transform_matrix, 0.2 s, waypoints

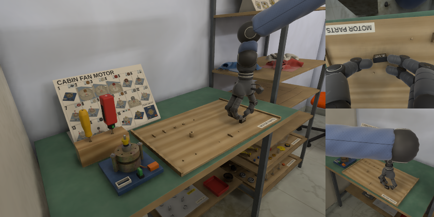R 683 -474 35, 0 0 -100, 12 99 0, 32, tips 0 -28 159, 15 27 160, -15 26 161. Base. Camera 193 267 445, 78 -50 -39, -56 -82 -7
matrix: -0.993 0.117 -0.004 0.683 0.117 0.993 0.002 -0.474 0.004 0.002 -1.000 0.035; gripper: 0.032; thumb: 0.000 -0.028 0.159; index: 0.015 0.027 0.160; middle: -0.015 0.026 0.161
base: 0.000 0.000 0.000

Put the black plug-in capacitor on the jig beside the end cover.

gripper: 0.025; thumb: 0.000 -0.025 0.159; index: 0.015 0.022 0.160; middle: -0.015 0.020 0.161
